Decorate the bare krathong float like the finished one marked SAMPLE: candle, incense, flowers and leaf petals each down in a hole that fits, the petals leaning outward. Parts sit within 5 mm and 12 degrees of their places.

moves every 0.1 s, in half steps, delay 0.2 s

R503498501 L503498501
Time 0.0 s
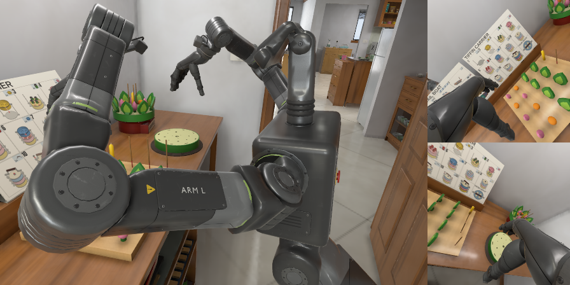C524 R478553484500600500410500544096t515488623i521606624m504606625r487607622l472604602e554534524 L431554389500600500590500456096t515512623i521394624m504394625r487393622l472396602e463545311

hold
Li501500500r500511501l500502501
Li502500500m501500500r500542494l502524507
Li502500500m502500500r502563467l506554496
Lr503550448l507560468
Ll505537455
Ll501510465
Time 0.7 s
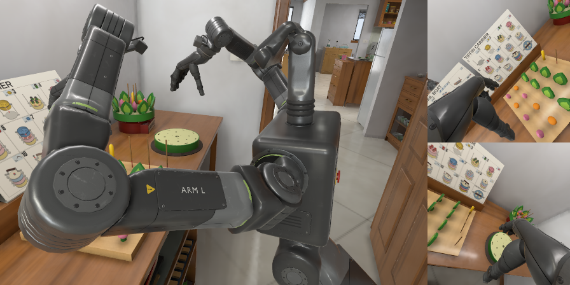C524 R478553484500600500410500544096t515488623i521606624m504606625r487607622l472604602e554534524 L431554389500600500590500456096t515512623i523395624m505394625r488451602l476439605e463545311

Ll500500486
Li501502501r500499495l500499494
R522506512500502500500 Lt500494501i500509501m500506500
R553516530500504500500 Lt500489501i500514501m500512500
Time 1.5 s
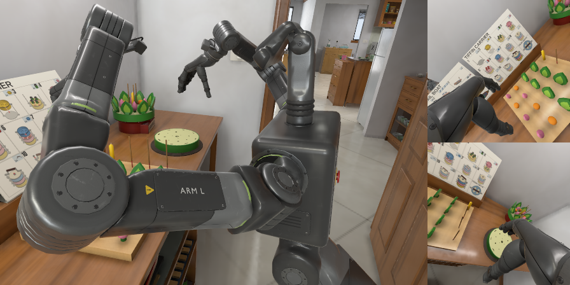C524 R489557490500600500412500547096t515488623i521606624m504606625r487607622l472604602e567540530 L431554389500600500590500456078t515500624i523409625m506406625r490460566l479461560e463545311

R600536556500518500500 Lt500487500i500511500m500512500
R602536557500520500500 Lt500489500i500505500m500511500
R602536557501520497500 Lt500497500i500505500m500505500
R602536557501520497500 Lt500498500m500503500
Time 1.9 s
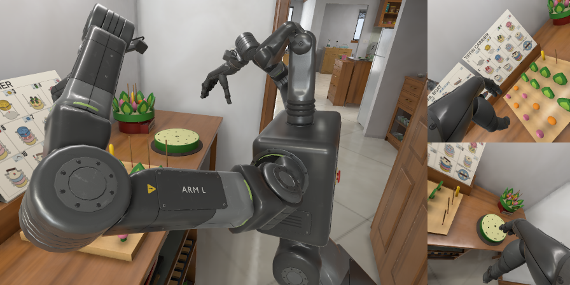C524 R512566504499600500420499560096t515488623i521606624m504606625r487607622l472604602e588552533 L432554389500600500590500456044t515483624i523424626m506423625r490460566l479461560e463545311

R601536558499518498500
R601536558500518500500 Lt500491499i500505499m500505499r500500498l500500498
R593532553502514499500 Lt500499500i500501500m500501500r499500500l501500500
R583528546502510499500e578570455 Li500499500r500500501
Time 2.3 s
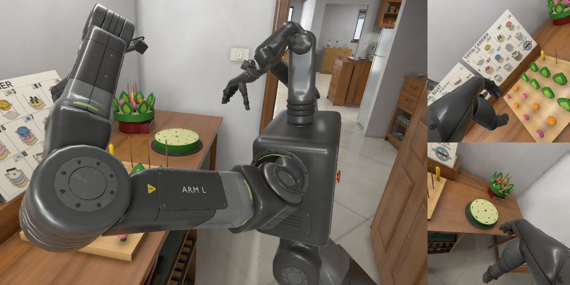C524 R533573515499600500429500570096t515488623i521606624m504606625r487607622l472604602e610567529 L432553389500600500590500456037t515479624i523427625m506427625r490460566l479461559e463545311

R560520532e550554467 Lt500503500r500500501l500500501
R527510516 Lt500501500
hold
hold
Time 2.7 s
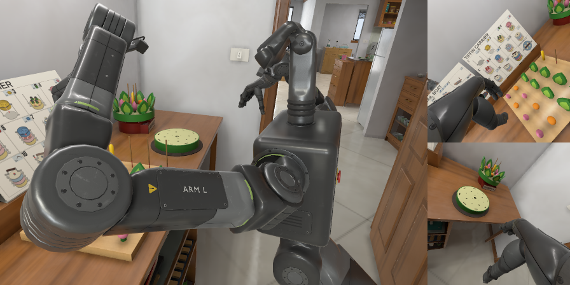C524 R545578522499600500432499573096t515488623i521606624m504606625r487607622l472604602e621578523 L432553389500600500590500456038t515480624i523427625m506427625r490460566l479461560e463545311

hold
R499498498500502500500
hold
L501498497
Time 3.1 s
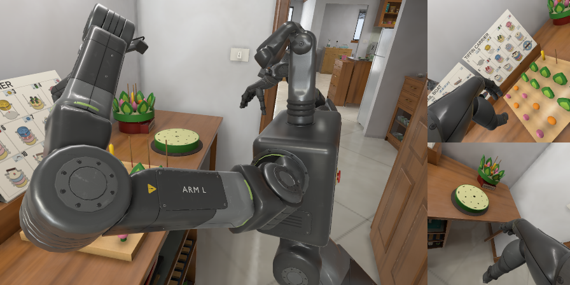C524 R545578522500600500432500573096t515488623i521606624m504606625r487607622l472604602e621578523 L432553389500600500590500456038t515480624i523427625m506427625r490460566l478461560e463545311

hold
L499498498
hold
hold
hold
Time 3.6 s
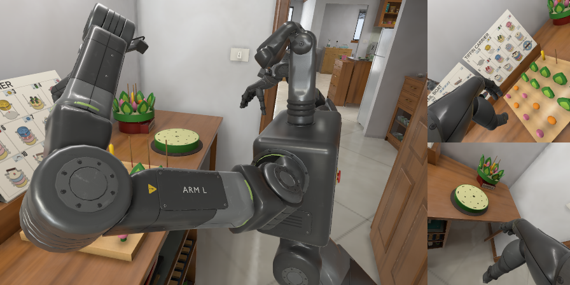C524 R545578522500600500432500574096t515488623i521606624m504606625r487607622l472604602e621578523 L432553389500600500590500456038t515480624i523427625m506427625r490460566l478461560e463545311

R502490499e513484494 L502490499e493506504
R503476498e529452483 L503474498501500502500e484510515
R503458498e543420474 L503456498e479504526
R501448497e539408476 L503448498e477498534
R499452498e533416481 L501454497e478496536
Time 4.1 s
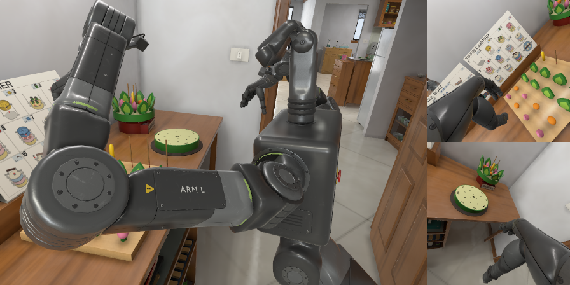C524 R545575522500600500432500574096t515488623i521606624m504606625r487607622l472604602e625569520 L432550389499600500590501456038t515480624i523427625m506427625r490460566l478461560e460546314

R497460499e532414476 L497462499e483496533
R497472502e539412469 L494476502499500498500e489498527
R496488501e537424468 L494492502e490508521
R497498499e522460478 Le497510514
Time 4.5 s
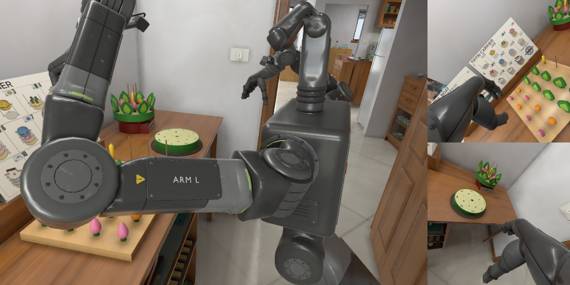C524 R545566522500600500432500574096t515488623i521606624m504606625r487607622l472604602e632552516 L432541389499600501590501456038t515480624i523427625m506427625r490460566l478461560e457545320

hold
hold
hold
hold
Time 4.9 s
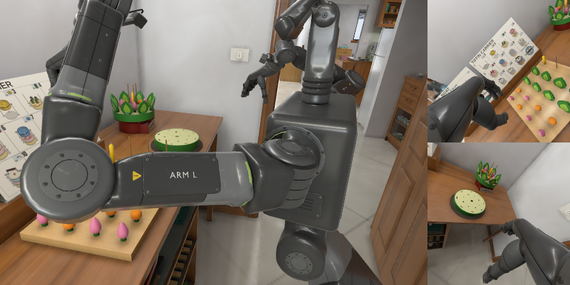C524 R545565522500600500432500573096t515488623i521606624m504606625r487607622l472604602e634547513 L432541389500600500590500456038t515480624i523427625m506427625r490460566l478461560e456547321

B500497502
B501489506
B503479511
B505470516
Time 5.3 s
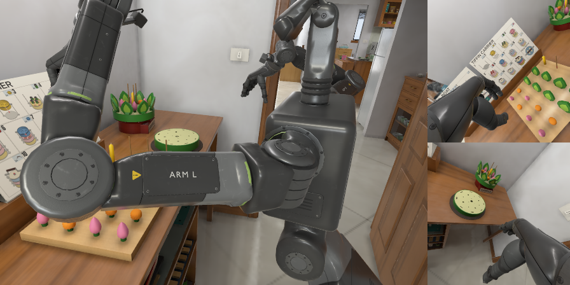C524 R544565523500600501432499573096t515488623i521606624m504606625r487607622l472604602e634547515 L432541388500600500590500457038t515480624i523427625m506427625r490460566l478461560e457546322

B506461521
B507453526
B508447530
B509442532
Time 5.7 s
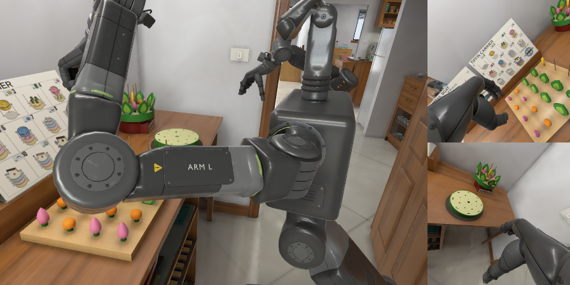C524 R542565535500600500428499570096t515488623i521606624m504606625r487607622l472604602e632547535 L437541396500600500592500461038t515480624i523427625m506427625r490460566l478461560e467546332

B510440533
B510438534
B510438534
B509439534
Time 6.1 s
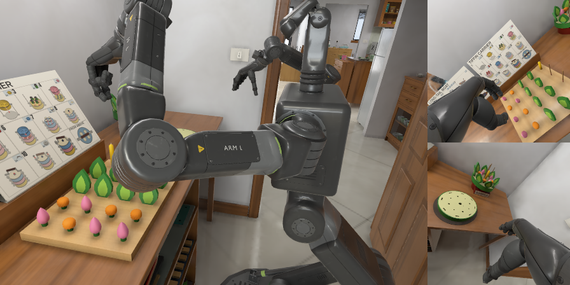C524 R535565560499600500421499561096t515488623i521606624m504606625r487607622l472604602e625547566 L446541410500600500596500472038t515480624i523427625m506427625r490460566l478461560e481546347

B509443532
B508448529
B507455525
B505463520
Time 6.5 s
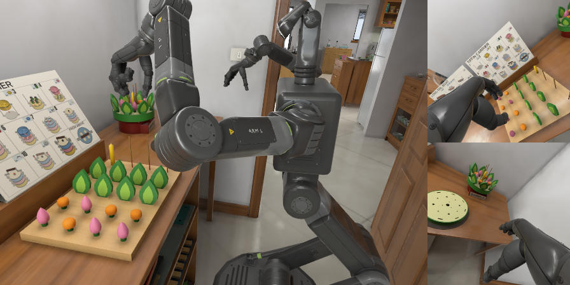C524 R527565581499600500416500554096t515488623i521606624m504606625r487607622l472604602e616547595 L452540423500600500598500481038t515480624i523427625m506427625r490460566l478461560e493546364

B504471516
B503480511
B502490505
hold
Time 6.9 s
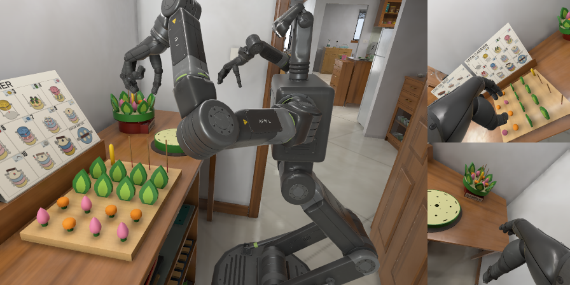C524 R522565591500600500413500550096t515488623i521606624m504606625r487607622l472604602e609547610 L455541429500600500599500486038t515480624i523427625m506427625r490460566l478461560e499547372

hold
hold
hold
hold
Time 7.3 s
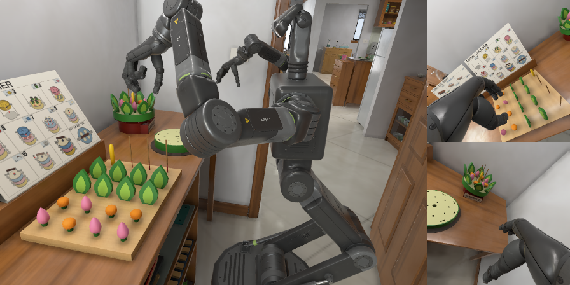C524 R521565591500600500413499549096t515488623i521606624m504606625r487607622l472604602e609547611 L455541429500600500599500486038t515480624i523427625m506427625r490460566l478461560e499547373

hold
hold
hold
L499520484500496500500e521500477
